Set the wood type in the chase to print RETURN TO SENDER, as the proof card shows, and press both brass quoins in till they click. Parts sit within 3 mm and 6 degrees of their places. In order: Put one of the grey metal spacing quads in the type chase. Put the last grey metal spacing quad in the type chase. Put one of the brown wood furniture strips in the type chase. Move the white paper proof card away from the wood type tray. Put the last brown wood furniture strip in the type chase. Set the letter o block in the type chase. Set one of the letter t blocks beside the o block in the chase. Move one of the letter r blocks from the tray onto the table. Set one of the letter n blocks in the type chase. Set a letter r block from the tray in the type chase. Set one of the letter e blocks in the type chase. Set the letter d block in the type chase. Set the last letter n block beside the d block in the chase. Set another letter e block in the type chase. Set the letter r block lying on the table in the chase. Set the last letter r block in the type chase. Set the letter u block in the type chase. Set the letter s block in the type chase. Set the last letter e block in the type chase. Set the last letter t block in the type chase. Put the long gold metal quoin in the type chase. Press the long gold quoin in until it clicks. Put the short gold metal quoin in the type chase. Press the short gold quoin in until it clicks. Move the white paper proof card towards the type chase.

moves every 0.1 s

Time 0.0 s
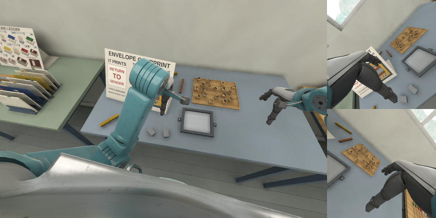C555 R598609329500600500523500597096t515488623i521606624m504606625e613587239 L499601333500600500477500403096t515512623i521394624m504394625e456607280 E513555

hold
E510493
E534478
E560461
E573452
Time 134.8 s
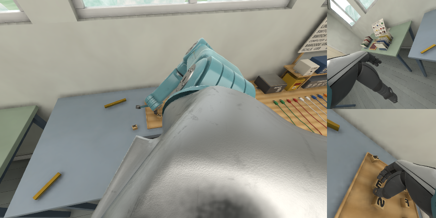C550 R485666386500600500513500599027t515526625i524568625m507568625e529563363 L380579195500600500594500466096t515512623i521394624m504394625e425578136 E430551

Rt500500499i500495500m500495500
Rt500501500i500499500m500499500
Rt500507498i499499499m500498499
Rt501514497i499497499m500497498
Rt501515496i499495498m499495497
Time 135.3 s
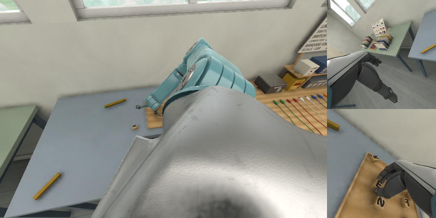C550 R485666386500600500513500599024t515528624i524567625m507567625e529563363 L380579195500600500594500466096t515512623i521394624m504394625e425578136 E430551

Rt501513497m499494498
R500498500i499493499
R500494500
R500488500m500493498
R500482500
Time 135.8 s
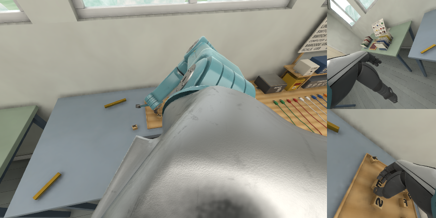C551 R485664386500600500513500599023t515528624i523567626m506567625e530561364 L380579195500600500594500466096t515512623i521394624m504394625e425578136 E430551

R497480494500492500500
R492482482500478500500
R489487471500465500500
R486491465500457500500
R486493463499454500500
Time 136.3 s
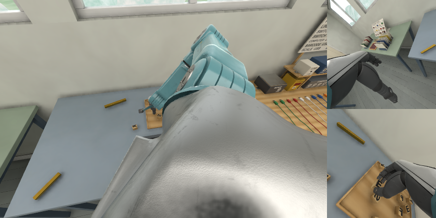C550 R480656376500600501469499595023t515528624i523566626m506566625e535553364 L380579195500600500594500466096t515512623i521394624m504394625e425578136 E430551

R488495462499453500500
R490496462499452500500
R492497462499452500500
R496498463499453500500
R499498464499453500500
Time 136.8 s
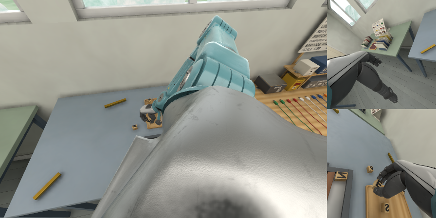C550 R476653356500600501407500538023t515528624i523566626m506566625e538547364 L380579195500600500594500466096t515512623i521394624m504394625e425578136 E430551

R502499464499452500500
R505499465499452500500
R507500471500459500500
R507500480500471500500
R505500485499480500500
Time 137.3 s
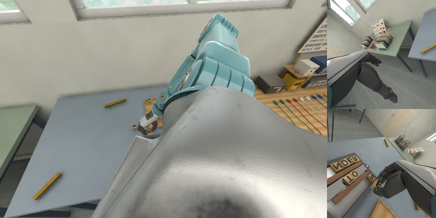C550 R478653340500600501407500464023t515528624i523566626m506566625e539546364 L380579195500600500594500466096t515512623i521394624m504394625e425578136 E430551

R504500488499483500500
R504500488499483500500
R506501487500481499500
R511501479500471499500
R516502471500459500500
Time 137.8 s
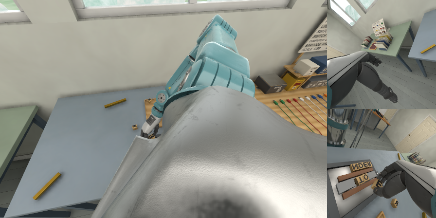C551 R482653332500600500427500432023t515528624i523566626m506566625e538548364 L380579195500600500594500466096t515512623i521394624m504394625e425578136 E430551

R521502468500454500500
R524503468500453500500
R524505470500455499500e496521498
R523506472500459499500
R518508479500470499500
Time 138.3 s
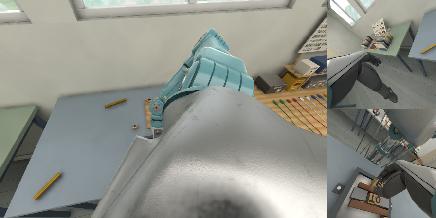C550 R494655316500600500500500400023t515528624i523566626m506566625e535557363 L380579195500600500594500466096t515512623i521394624m504394625e425578136 E430551

R510508487500481500500
R505505494500490500500
hold
hold
hold
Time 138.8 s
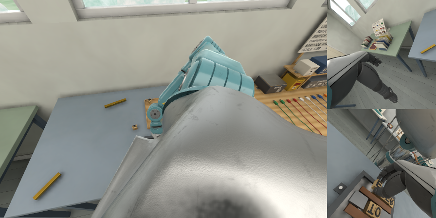C550 R497657313500600500518500402023t515528624i523566626m506566625e533561363 L380579195500600500594500466096t515512623i521394624m504394625e425578136 E430551

R500507499
R500515499t500512497i500494498m500494498
R500517499
R500514500
R499509500
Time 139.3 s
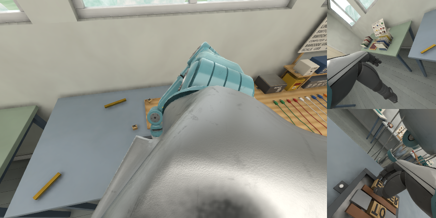C551 R497663312500600500518500402023t515528624i524566625m507566625e532566361 L380579195500600500594500466096t515512623i521394624m504394625e425578136 E430551

R498505500500501500500t500509498i499496499m500495499
R497502499t500503500i500499500m500498500
Rt500499500i500501500m500501500
Rt500499500i500501500
R499500500t500498500i500502500m500502500
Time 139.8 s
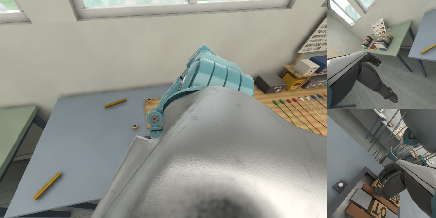C550 R496665312500600500517500402026t515527625i524568626m507568626e532567361 L380579195500600500594500466096t515512623i521394624m504394625e425578136 E430551

Rt500497500i500502500m500502500
Rt500496500i500503500m500503500
Ri500502500
Rt500499500
R500498500
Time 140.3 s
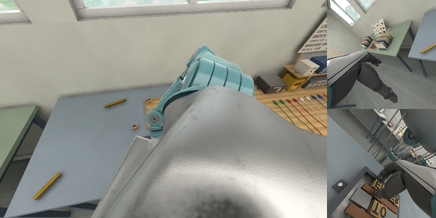C550 R496665312500600500517500402033t515523624i524571626m507571626e532567361 L380579195500600500594500466096t515512623i521394624m504394625e425578136 E430551

R500495500
R500490500
R500484500
R493481508500506500500t500498500i500502500m500501500
R482481520500517500500
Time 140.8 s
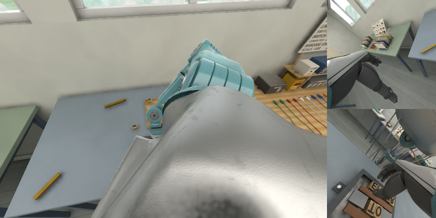C550 R495658313500600500514500401033t515523625i524571626m507571626e533562363 L380579195500600500594500466096t515512623i521394624m504394625e425578136 E430551

R471484533500527500500i500501500
R463489542500534500500
R458494547500538500500
R457497548500540500500
R457499548500540500500
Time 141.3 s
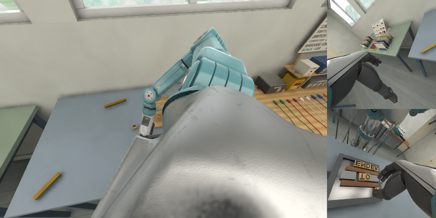C550 R476653334501600500455500411036t515521624i524572626m507572626e534556364 L380579195500600500594500466096t515512623i521394624m504394625e425578136 E430551

R457502548500539501500
R459505546500538501500
R461508543500536500500
R469510534501529500500
R480511522501518500500
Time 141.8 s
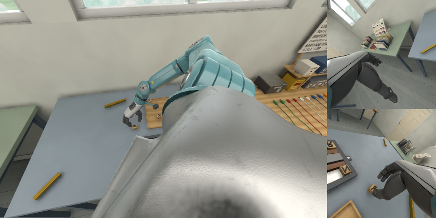C551 R455656357501600499410500457036t515521624i524572626m507572626e529562363 L380579195500600500594500466096t515512623i521394624m504394625e425578136 E430551

R490509511501509501500
hold
R500502501501501500500
hold
hold
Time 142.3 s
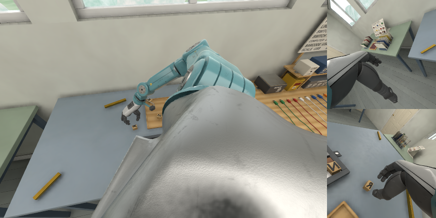C550 R453658360500600500406500465036t515521624i524572626m507572626e528564363 L380579195500600500594500466096t515512623i521394624m504394625e425578136 E430551

R502506495
R503511491
R503514492
R502515495
R501516498
